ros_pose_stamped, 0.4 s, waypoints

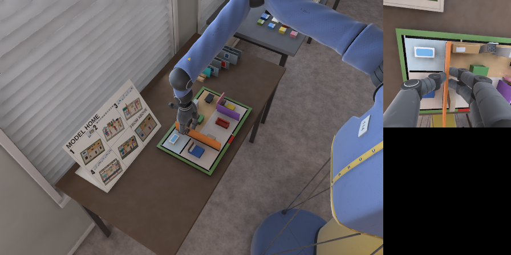R 743 -203 90, -7 -8 -99, -27 -96 10, 0, tips 0 -12 175, 15 10 177, -15 11 177. Base. Camera 526 592 1285, 14 -55 -82, -97 -26 1
pose: {position: {x: 0.7434, y: -0.2026, z: 0.0898}, orientation: {x: 0.989, y: -0.140, z: -0.028, w: 0.046}}
gripper: {position: 0.0000}
thumb: {thumb_x: 0.0000, thumb_y: -0.0116, thumb_z: 0.1755}
index: {index_x: 0.0152, index_y: 0.0105, index_z: 0.1770}
middle: {middle_x: -0.0152, middle_y: 0.0106, middle_z: 0.1774}
base: {forward: 0.0000, left: 0.0000, turn_left: 0.000}

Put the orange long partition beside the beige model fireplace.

pose: {position: {x: 0.7448, y: -0.2034, z: 0.0818}, orientation: {x: 0.988, y: -0.143, z: -0.034, w: 0.043}}
thumb: {thumb_x: 0.0000, thumb_y: 0.0125, thumb_z: 0.1625}
index: {index_x: 0.0152, index_y: -0.0087, index_z: 0.1679}
middle: {middle_x: -0.0152, middle_y: -0.0094, middle_z: 0.1677}
